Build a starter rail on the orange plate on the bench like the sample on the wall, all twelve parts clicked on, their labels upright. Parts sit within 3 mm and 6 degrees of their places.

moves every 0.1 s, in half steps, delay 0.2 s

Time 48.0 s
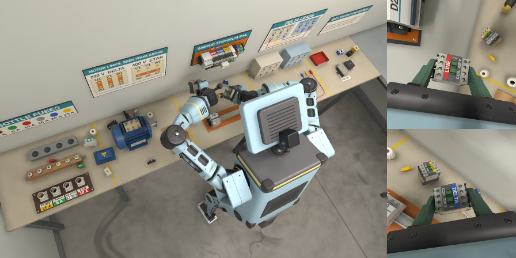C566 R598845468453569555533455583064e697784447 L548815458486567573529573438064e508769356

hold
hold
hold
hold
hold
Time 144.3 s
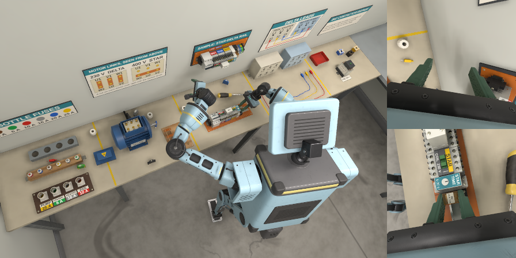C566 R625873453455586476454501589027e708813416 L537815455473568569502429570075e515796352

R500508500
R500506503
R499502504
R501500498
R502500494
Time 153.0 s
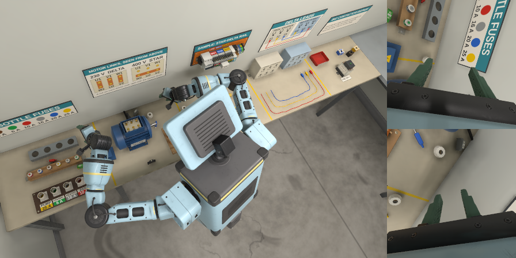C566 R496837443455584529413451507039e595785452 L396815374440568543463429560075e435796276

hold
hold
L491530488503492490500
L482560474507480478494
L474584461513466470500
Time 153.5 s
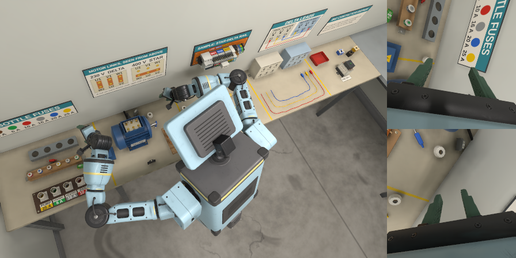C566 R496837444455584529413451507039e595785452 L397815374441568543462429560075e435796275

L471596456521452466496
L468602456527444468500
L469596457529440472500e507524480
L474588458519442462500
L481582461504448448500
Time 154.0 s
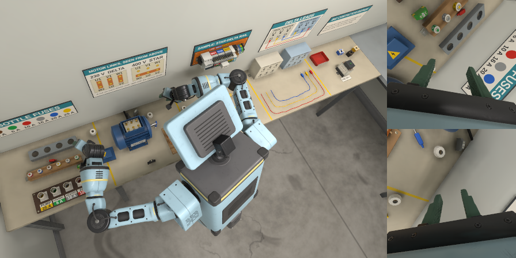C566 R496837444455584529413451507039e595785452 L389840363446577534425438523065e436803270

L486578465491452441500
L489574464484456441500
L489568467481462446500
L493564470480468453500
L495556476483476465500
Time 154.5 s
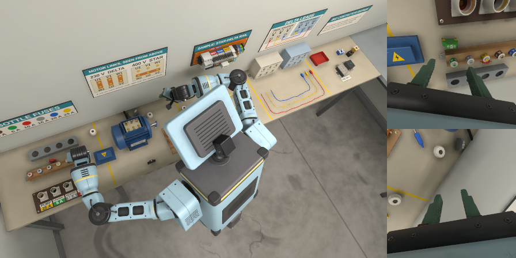C566 R496837444455584529413451507039e595785452 L385862352479597512404481481065e436808278

L495548484490488483500
L497532490495496494500
L499514494
hold
hold
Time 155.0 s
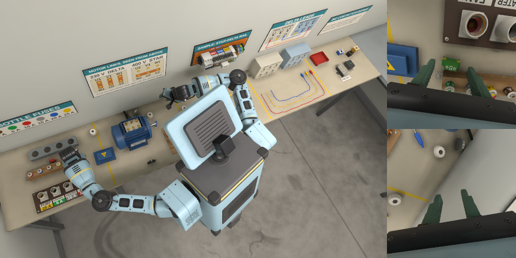C566 R496837444455584529413451507039e595785452 L384875348501600500405501467065e436812292

L498504499
L499514502499498502500
L499526502
L499536502
L500540500
L500532500
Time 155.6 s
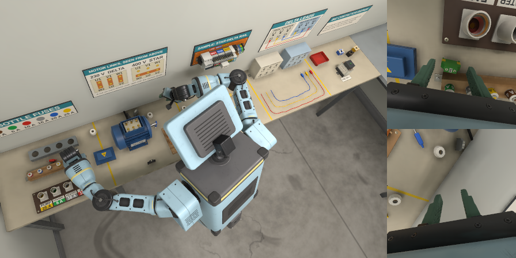C566 R496837444455584529413451507039e595785452 L384878348500600499406500467065e437813293

L500522500
L500512500
hold
hold
L500498503502500501466
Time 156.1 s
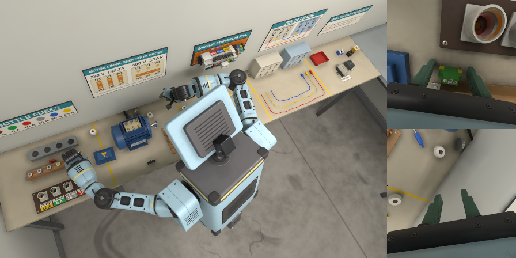C566 R496837444455584529413451507039e595785452 L384885348500600499406500467065e438816295

hold
L500500500
hold
hold
hold
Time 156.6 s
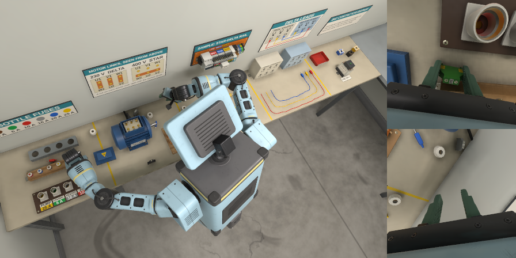C566 R496837444455584529413451507039e595785452 L384885348499600500406499467042e438816294

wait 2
R476524499494506511503 L503480492500502500500
R451548499488514523509 L509460482500508500500
R434564498482522531500 L522452467505524504500
R424568498479528539500 L536454455508542506500
R422576494464530538500 L557456467511556508500
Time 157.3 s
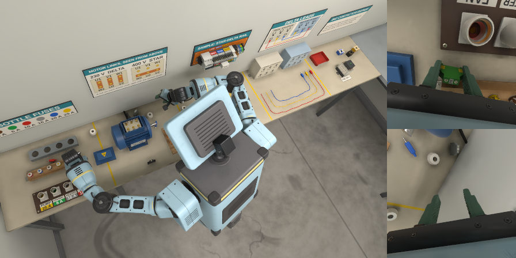C566 R489844443448581527420443517048e593790452 L385880346499600501404499471041e437815290

R422580491448526533500 L577458500512568511500
R422578491438520529500 L582464524511576516500
R423576490438514526503 L578470533510578517500
R436562492454508521500 L573474537510576520500e503482472
R454544495476504512500 L570476537508576523500
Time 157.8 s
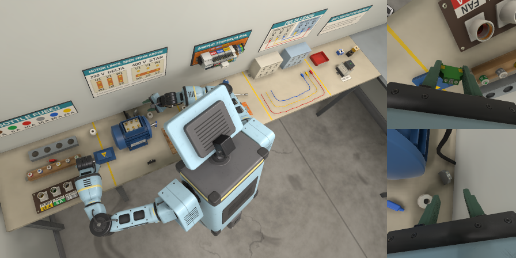C566 R468865440431572507447442562049e583812446 L403868344490599514406486530041e438809266

R474522498 L565476536506574525500
R490506500 L563478537505572526500
L561480538504572531500
L563478537503570532500
L564478538501570536500
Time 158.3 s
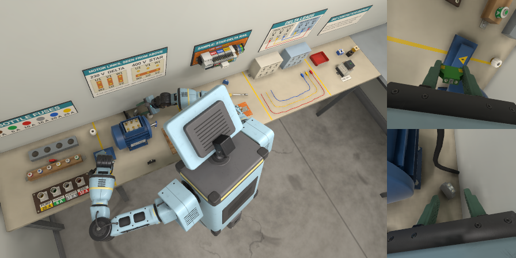C566 R459873439426567498452450572051e576820440 L421862354482594530454465582041e439806261

L563476539501568538500
L563476539500568540500e496500519
L567474540499566542500e492500527
L572472541498564543500e493506537
L575474543495562546500e493514550
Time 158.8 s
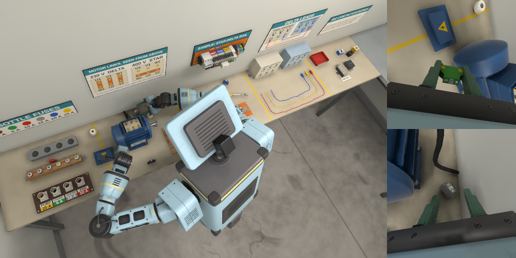C566 R459873439426567498452450572051e576820440 L439855365474585545528462588041e438807264

L578470546495558546500e492512564
L581472545495552544500e493512577
L569476539497538535500e496510572
L550480530498524523500
L528488516499512512500
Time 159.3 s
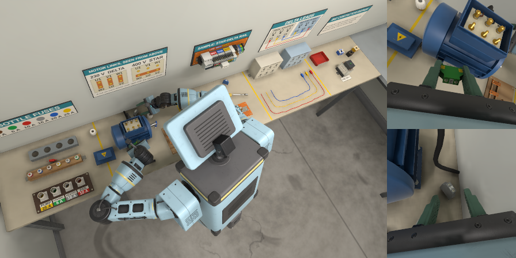C566 R459873439426567498452450572051e576820440 L460848377467575557580491559041e436810279

L509498504
hold
hold
R497504498498498499500 L500500500
R491510496
R485516494499498502500
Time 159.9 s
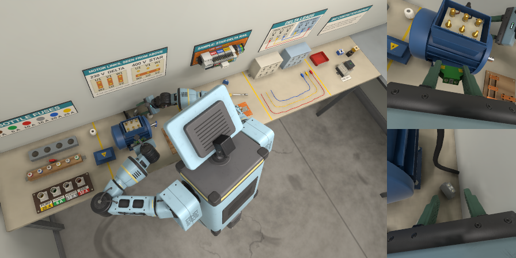C566 R459873439426567498452450572051e576820440 L465846381466573559585498552041e436811288

R484518495500498500500
R482518497500498500500
R481518498
R483518500
R484514501
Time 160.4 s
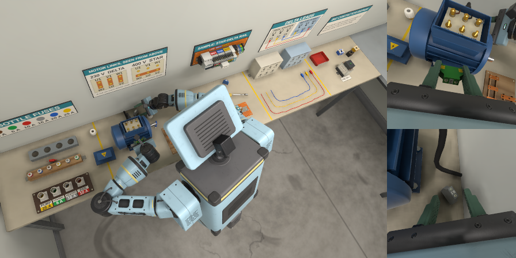C566 R455877438426567496451451572051e571822436 L465845381466573559585498553041e436811288

R488512499
R493508500
hold
hold
R500500500500500500460
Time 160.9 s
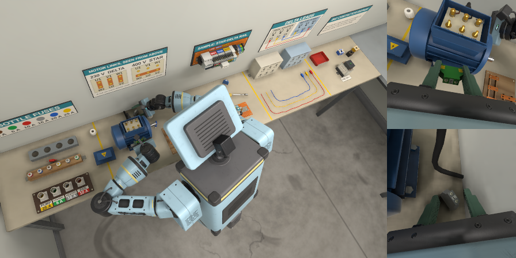C566 R451880438426567495451451572051e567824432 L465846381466573559585498553041e436811288

R500500500500500500460
R500500500500500500460
R500502500500500500471
hold
R500500500
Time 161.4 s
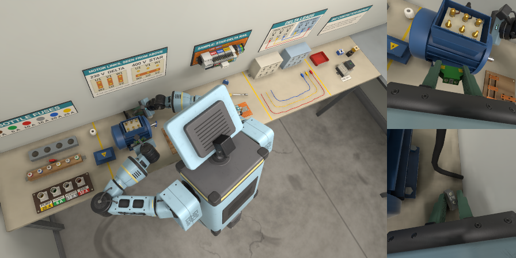C566 R451880438426567495451450572015e566824432 L465845381466573559585498553041e436811288

hold
hold
R516486502
R530470503
R533456502500504500500e538470536
R530450500500508497500e533466532
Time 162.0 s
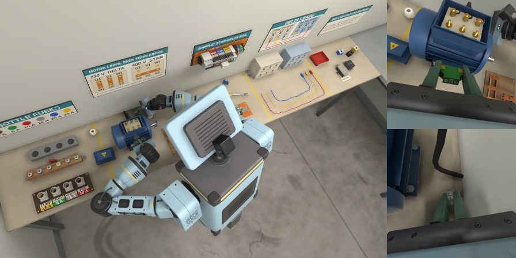C566 R453878438426567496451450572011e568823434 L465846380466573559585497553041e436811288

R532438501499518494500
R544438505499532492500
R573462509499546494500
R602498511495554496500
R612518506474552501500
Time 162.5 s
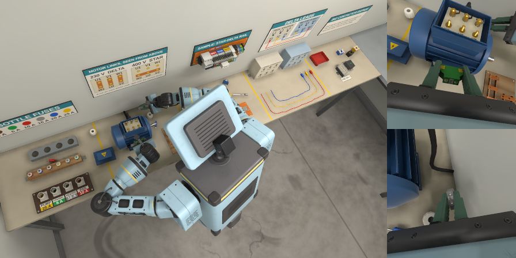C566 R464863439429570510463452580011e578815443 L465846381466573559585497552041e436811288

R609526501455544504500
R607534497446536502500
R601534495446528502500
R584532495459520502500
R564530498473514500500
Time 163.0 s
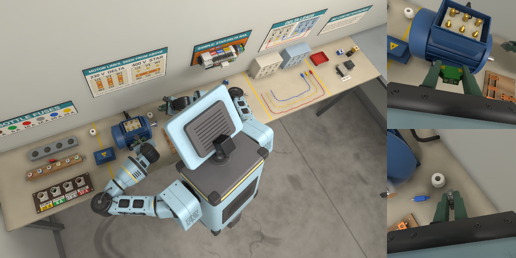C566 R494869441436576514501483599011e603821447 L465846381466573559585497552041e436811288

R540532500486508499500
R520534500
R507524500
hold
hold
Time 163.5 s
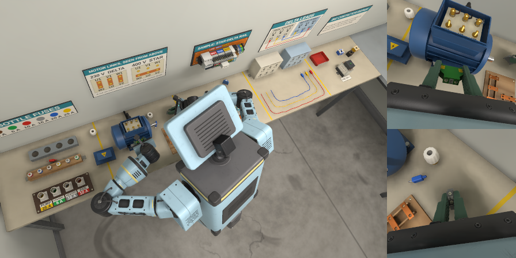C566 R507877441437578505510501600011e618824446 L465846381466573559585498553041e436811288

R501502498
R501506498501500498500
R502510501
R502510501
R500510500
R500510500
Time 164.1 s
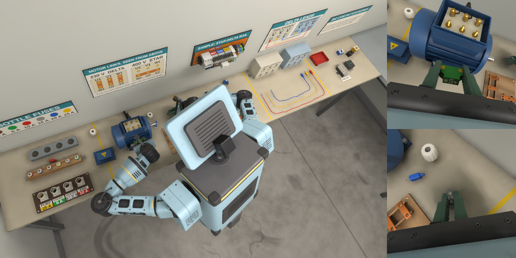C566 R507879441438578506510500600011e618825446 L465846381466573559585498553041e436811288

R500508500
R500500500
hold
hold
hold
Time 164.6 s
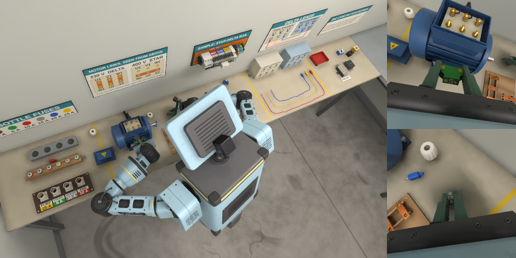C566 R507880441438578506510500600011e618826446 L465846381466573559585498553041e436811288

hold
hold
R502500501500500500517
hold
hold
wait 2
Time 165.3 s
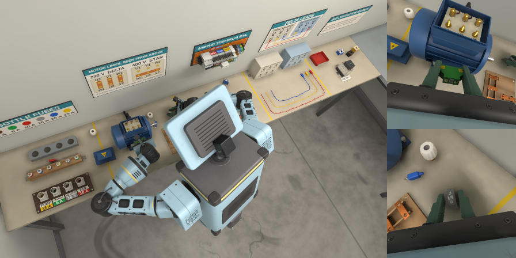C566 R507880441438578506510500600028e618826446 L465846381466573559585498553041e436811288

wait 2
R514482498
R528464496
R530454497
R521458498501496498508
R506472502511482488500
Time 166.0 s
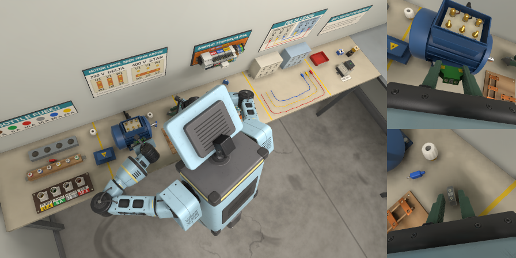C566 R510876441438578506510500600028e621824446 L465846381466573559585497552041e436811288

R493488502521466478512
R490498503527452470500
R493502502531442466511
R496502502529436464500e442464514
R497502500525434466505
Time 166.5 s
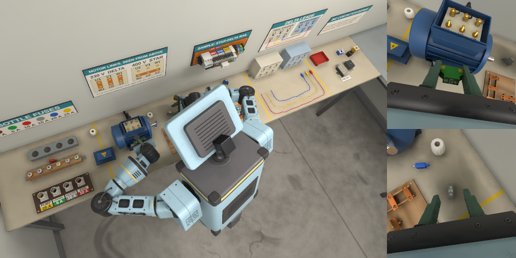C566 R512870441448585504485486598048e617817449 L465846381466573559585498553041e436811288

R497502500521434468500
R497504500518432466500
R496502502513430465500
R496502502509432467500
R496504502506434472500
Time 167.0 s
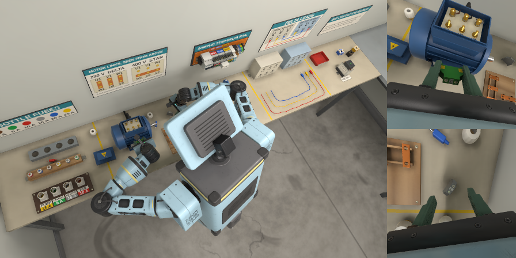C566 R511871441475597502425479563064e602809451 L465845381466573559585498553041e436811288

R494506501501440476500
R490512503500460483500
R490520503502480491500
R493516502
R499506502
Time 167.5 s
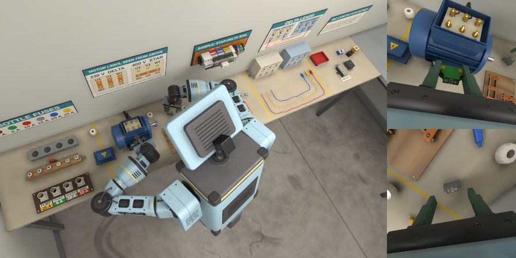C566 R509873442499600500401499512064e587806449 L465845381466573559585498553041e436811288

R500500500500500500500
hold
R500502500
R500516500
R502530501497500500500
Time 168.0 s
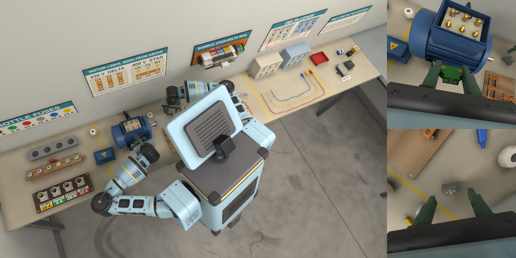C566 R509875442500600500400500509064e585807448 L465845381466573559585498553041e436811288

R502540501
R502544501500500500500
R500536500
R500524503
R502512501
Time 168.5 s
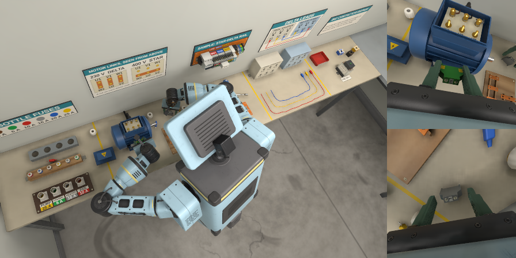C566 R509883442500600499400500509064e585811447 L465846381466573559585498553041e436811288

hold
hold
R500500500500500500467
hold
hold
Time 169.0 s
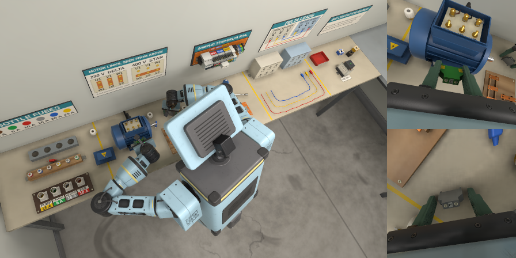C566 R509886442500600499400500509064e584812446 L465845381466573559585498553041e436811288

hold
hold
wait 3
R501480498502500501500
R507458498504500505500
R515444496514506518500
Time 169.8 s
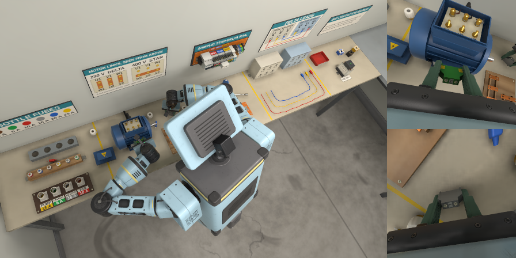C566 R509886442500600499400500509041e584812446 L465846381466573559585498553041e436811288

R523442492526512532500
R528438493534516545500
R528438493536516552500
R526438489533514552500
R524440488530514547500
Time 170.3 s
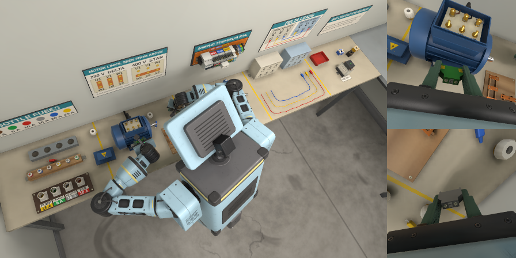C566 R514871442477596518404475515041e600806451 L465846381466573559585497552041e436811288

R522450491523510537500e551500498
R518462493515506524500
R508478496506502512500
hold
R500502500
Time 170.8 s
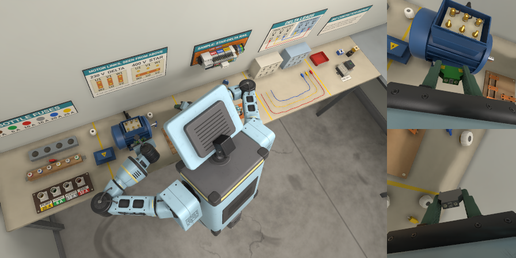C566 R520856439447573542424437514041e618806452 L465846380466573559585498553041e436811288

hold
hold
B499499500
B499496500
B498493500
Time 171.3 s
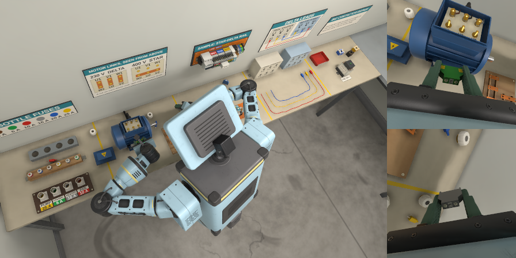C566 R520856439445572542425435514041e619807452 L465846381466573559585498553041e436811288

B496490500
B495487500
B494484500
B494481500
B493479500
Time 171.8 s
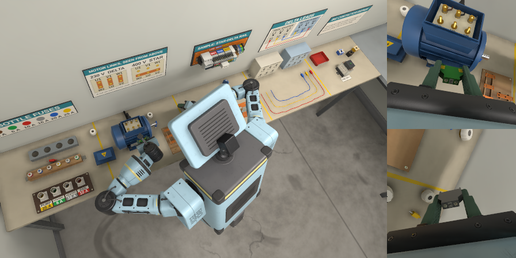C566 R525856441446572542425435514041e623807454 L470846382466573559585497553041e440811289

B492477500
B491475500
B490473500
B489470500
B489468500
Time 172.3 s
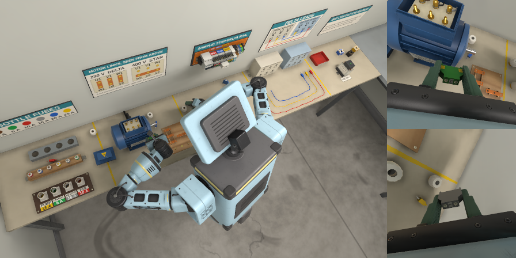C566 R538856446446572542425435514041e635807458 L482846388466573559585497553041e452811294

B488467500
B488466500
B487464500
B487463500
B487462500
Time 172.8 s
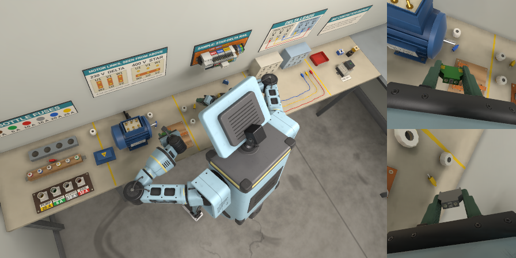C566 R556856453445572542425435514041e652807465 L501846395466573559585497553041e470811301

B487462500
B486462500
B486461500
B486461500
B486461500
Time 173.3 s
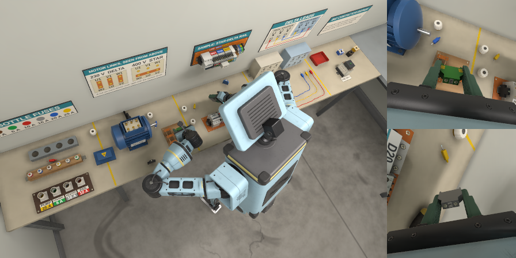C566 R577856461446572542425435514041e673807474 L521846403466573559585498553041e490811310

B486462500
B487463500
B487464500
B487465500
B488466500
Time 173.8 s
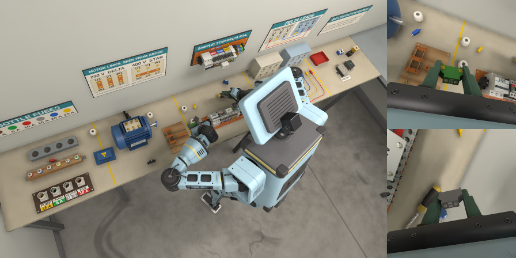C566 R598856470445572542425435514041e694807482 L543845411466573559585498553041e511811318

B489467500
B489469500
B490471500
B490473500
B491475500
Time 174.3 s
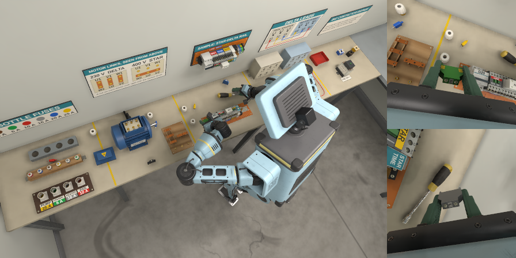C566 R616856477445572542425435514041e713807489 L560846419466573559585498553041e530811325

B492477500
B493480500
B494483500
B495485500
B496488500
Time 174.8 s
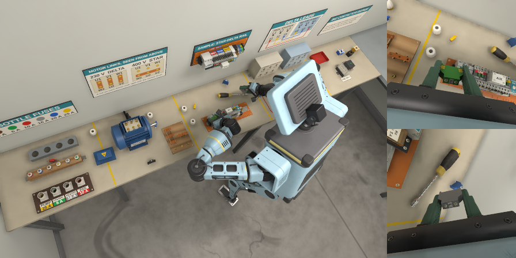C566 R629856482445572542425435514041e726807495 L573845424466573559585498553041e543811331

B497491500
B497494500
B498497500
hold
hold
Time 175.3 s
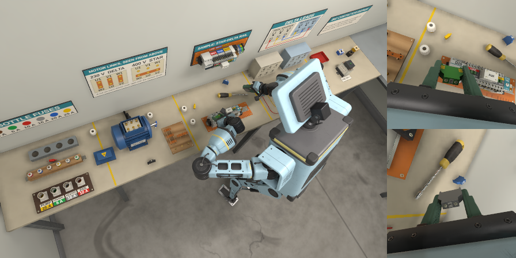C566 R634856484445572542425435514041e732807497 L578846426466573559585498553041e549811333

hold
hold
hold
R500514480485510496500
R500530460469524492500
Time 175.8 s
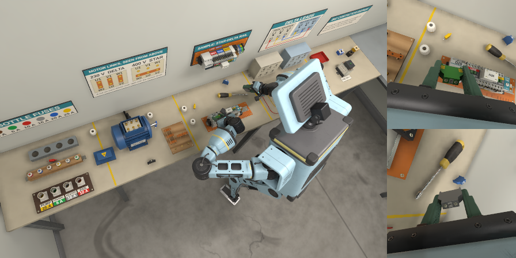C566 R634856484446572542425435514041e732807497 L578846426466573559585498553041e549811333

R501538451458534486500
R504542448450542480500
R505540446450548477500
R502536447454550475500
R500534450459550472500
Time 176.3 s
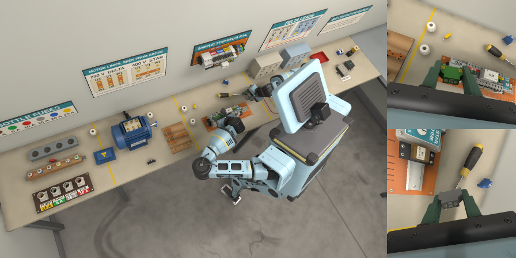C566 R635865473467591526428458555041e722811496 L578846426466573559585498553041e549811333

R499534452464548471500
R497538458475538476500
R495540466485526484500e464520485
R494540478492514491500
R494536488
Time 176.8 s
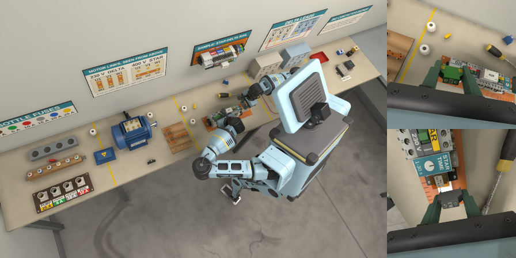C566 R635875460498600503454497589041e707819492 L578846426466573559585498553041e549811333

R496522495
hold
hold
hold
hold
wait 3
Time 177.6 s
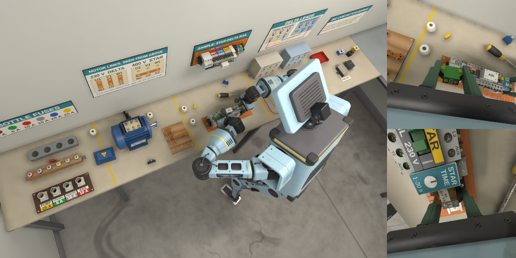C566 R634881457500600500457500590041e704822490 L578846426466573559585498553041e549811333

R501502498497498500500
R500504497
R500506497
R500506497
R500508500
R500508500
R499504502
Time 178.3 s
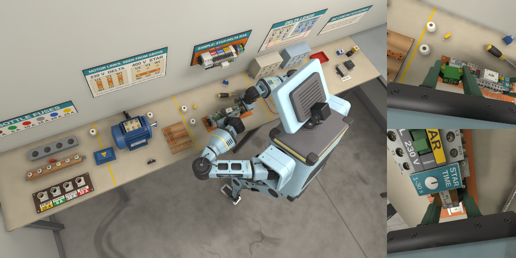C566 R634882457500600499456501590041e704823490 L578846426466573559585498553041e549811333

R499502504
R500500500
R502500497500500500500
R501502498
R499506502
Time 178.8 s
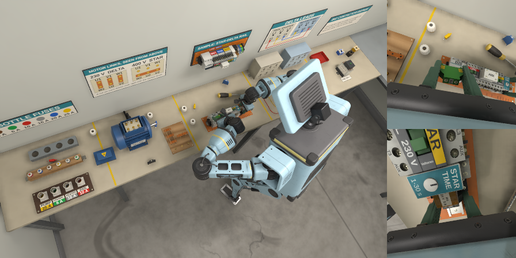C566 R634883457500600499456501590041e704823490 L578846426466573559585498553041e549811333

R499516502
R500526500
R502532501
R502538501
hold
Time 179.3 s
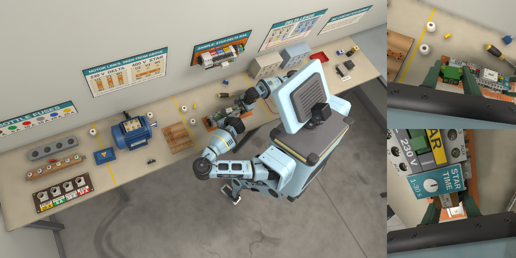C566 R634884457500600499456501590041e704823489 L579845425466573559585498552041e549811333

R502536501
R502518501
R502502501
R500498500
hold
